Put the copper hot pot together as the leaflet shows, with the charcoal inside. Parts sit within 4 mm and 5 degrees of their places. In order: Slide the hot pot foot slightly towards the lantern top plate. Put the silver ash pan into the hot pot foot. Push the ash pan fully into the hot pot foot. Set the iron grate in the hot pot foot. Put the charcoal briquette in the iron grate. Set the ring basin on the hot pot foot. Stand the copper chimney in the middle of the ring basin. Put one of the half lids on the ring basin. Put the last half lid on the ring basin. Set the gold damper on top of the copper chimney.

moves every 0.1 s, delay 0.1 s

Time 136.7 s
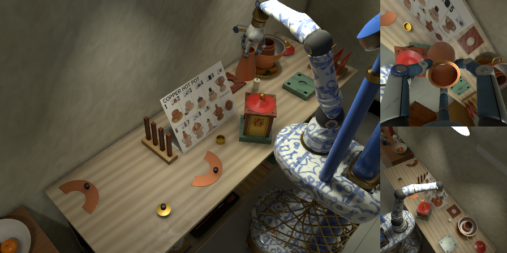C546 R569732594488599506546500589051t500467646i528517646m471517646e614670517

B500447500
B500452500
B500456499
B500461499
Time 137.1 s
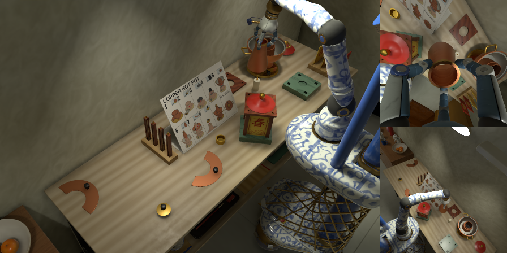C546 R586732610488599506546500589051t500467646i528517646m471517646e630670533

B500466500
B500472500
B500478500
Ri465483481m534480481 B500485500
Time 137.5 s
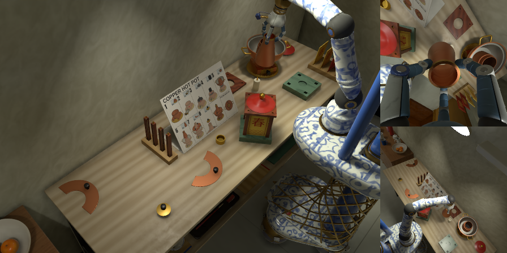C546 R596732620488599506546500589051t500467646i528517646m471517646e641670543

B500491500
B501496500
B508495500
B519491500
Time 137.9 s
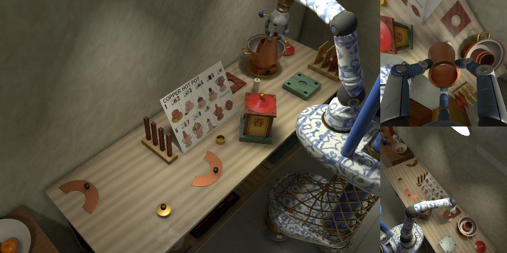C546 R599732623488599506546500589051t500467646i528517646m471518646e644670546

B529486500
R500500503500501500500 B533483500
R500499500 B531484500
B524488500
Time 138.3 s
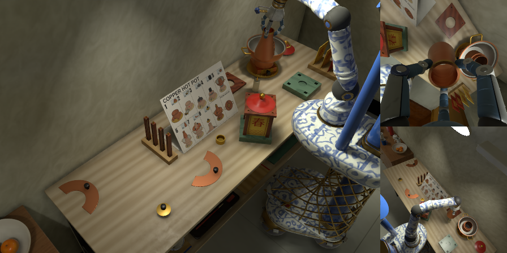C546 R596732634488599507547500588051t500467646i528517646m471518646e640670557

B514493500
hold
hold
hold
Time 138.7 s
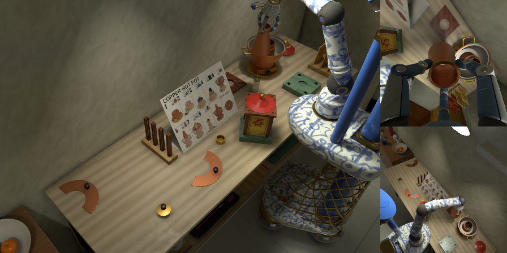C546 R593732642488599507547500588051t500467646i528517646m471518646e638670565

hold
hold
hold
hold
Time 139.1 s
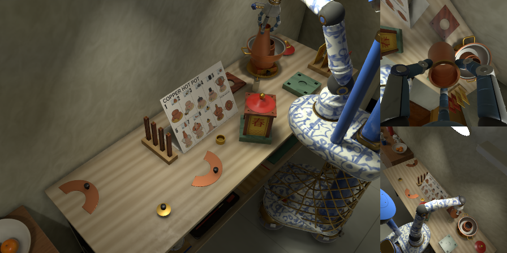C546 R593732642488599507547500588051t500467646i528517646m471518646e638670565

R503500508
R507501517500501500500
R512502529500503500500
R515503538500503500500
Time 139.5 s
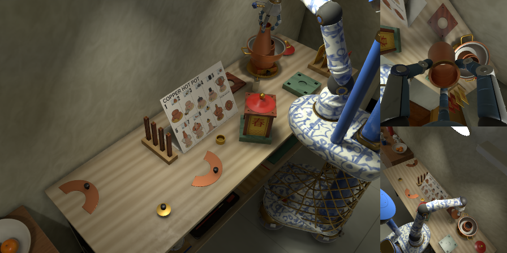C546 R595733645488599507548500588051t500467646i528517646m471518646e636671567

R518504546500504500500
R521504552501504500500
R522504553501504500500
R521505551501504500500
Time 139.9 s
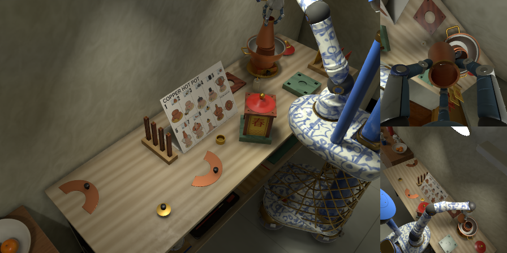C546 R603735666489599507553500585051t500467646i528517646m471518646e630677580

R519510546501504500500
R516514538501503500500
R510516526501502500500
R505514514
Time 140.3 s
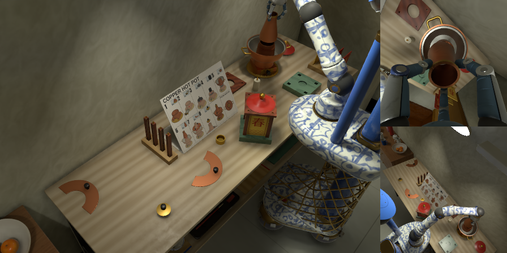C546 R611740684490599508557500582051t500467646i528517646m471518646e630687598

R501508504
R501502500
hold
hold
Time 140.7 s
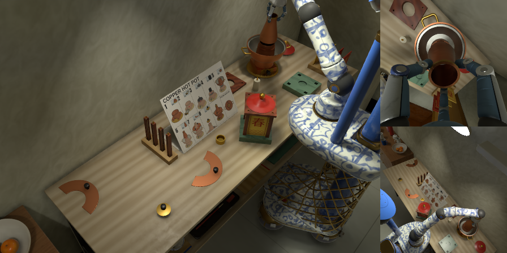C546 R612743687489599508557499582051t500467646i528517646m471518646e630690601

R499505500
R499511500
R499513500500501500500
R500512499
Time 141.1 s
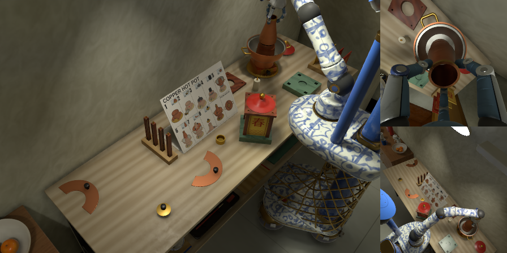C546 R612746687489599508557499582051t500467646i528517646m471518646e629690601

R500515499e494503498
R500517499e493503498
R500513500
R501506500
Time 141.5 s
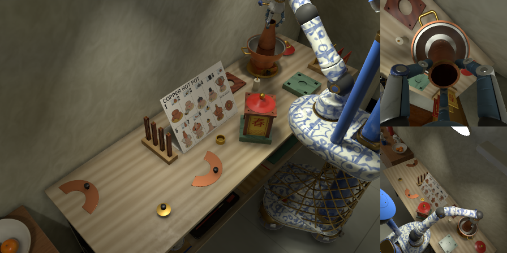C546 R611753686490599508558499581051t500467646i528517646m471518646e627691600

R501502500
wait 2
Rt500514495i481491493m519490493
Rt500500501i499500500m501500500
R500499500t500499500i501500500m499500500
Rt500498500i501500500m499500500
R500498500i501501500m499500500
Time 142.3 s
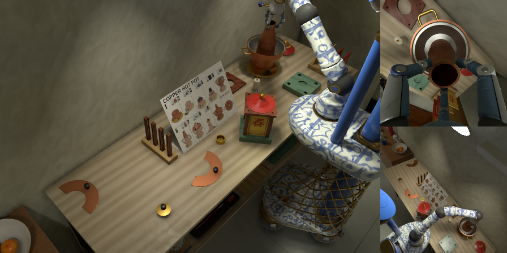C546 R612754687490599508558499581055t500465647i531518647m469519647e627691600

R501496499t500498500i501501500m499501500
R502488498t500494500i505503500m495503500
R501479495500499500500m495502500
R496470483500496500500
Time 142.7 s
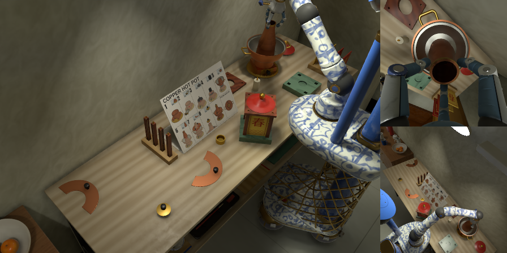C546 R612751686490599509558499582063t500461646i534520647m466521647e627690600

R490469468500493499500i502500500
R483480454500490498500
R478496446500488498500
R475507442500487498500
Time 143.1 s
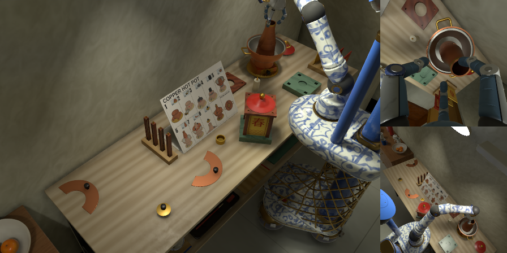C546 R607741672490599508548498588067t500458646i536521647m464521647e629682589

R475510441500487498500e509480455
R476511442500487498500e511484460
R476512442500487498500
R476512442499487498500
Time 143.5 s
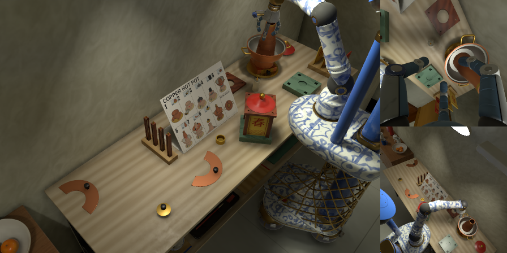C546 R596745647491599508531495595067t500458646i536521647m464521647e633673570

R476512443499487498500
R475512443500487498500
R476511443500487498500
R476511442499487498500
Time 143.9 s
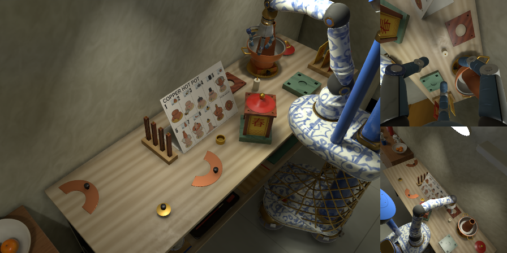C546 R586751623493599507512494599067t500458646i536521647m464521647e641668559

R476512442499487498500
R476512443499487499500
R476511443500487499500
R475511442499487499500
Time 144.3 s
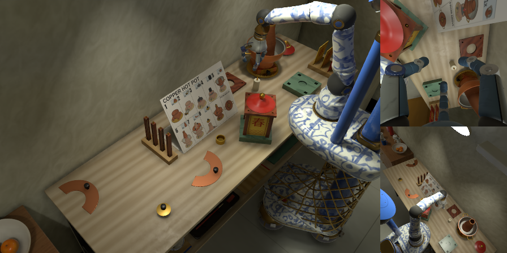C546 R575756598494600505492494600067t500458646i536521647m464521647e644667554

R475511443499487499500e489504483
R475512443499487499500
R476512443500487499500
R476512443499487499500
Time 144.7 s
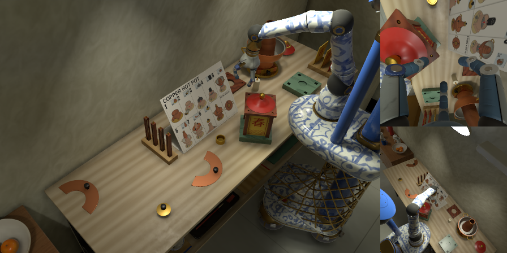C546 R566760577495600504476495597067t500458646i536521647m464521647e640668547

R476512444499487499500
R476514443499487499500
R476516444499487499500
R477520446499488499500
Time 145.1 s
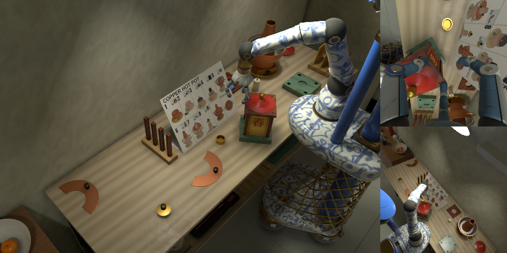C546 R554766549497600503455496589067t500458646i536521647m464521647e632673539

R477523446499488500500
R477525447499488500500
R477526448499488500500e476526475
R477528448499488500500
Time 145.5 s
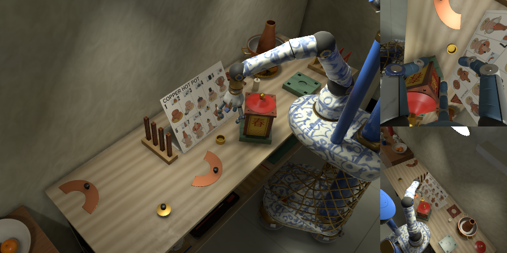C546 R544776526498600502440497580067t500458646i536521647m464521647e622681530

R477528448499488500500
R477526449499488500500
R477527449499488500500
R480531454499489500500
